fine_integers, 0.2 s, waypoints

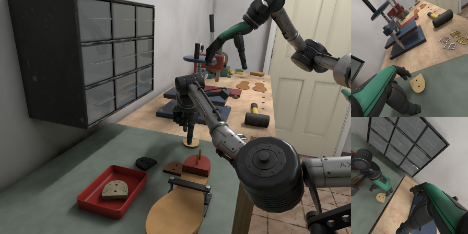R 463 -229 275, 0 0 -100, 100 0 0, 96, tips 15 -12 123, 21 106 124, 4 106 125, -13 107 122, -28 104 102. L 545 -127 52, 0 -1 -100, -34 94 0, 77, tips 15 -1 125, 24 -92 125, 6 -92 125, -10 -40 66, -22 -39 59. Base. Camera 356 589 400, 29 -88 -36, -94 -33 5
46276,-22887,27539,-22218,-22210,16,9600,1493,-1203,12306,2112,10563,12425,394,10631,12533,-1255,10667,12163,-2814,10435,10223,54511,-12749,5197,5349,-30942,81,7660,1513,-75,12455,2425,-9227,12544,622,-9243,12536,-961,-4002,6571,-2155,-3850,5911,0,0,0

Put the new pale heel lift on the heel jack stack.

46278,-22866,27541,-22215,-22210,6,9600,1492,-1200,12307,2112,10562,12425,393,10631,12533,-1256,10666,12164,-2814,10434,10224,53691,-15126,4457,5156,-31003,211,7691,1520,-85,12458,2421,-9203,12539,617,-9197,12536,-962,-4003,6586,-2136,-3852,5915,13,-7,-1
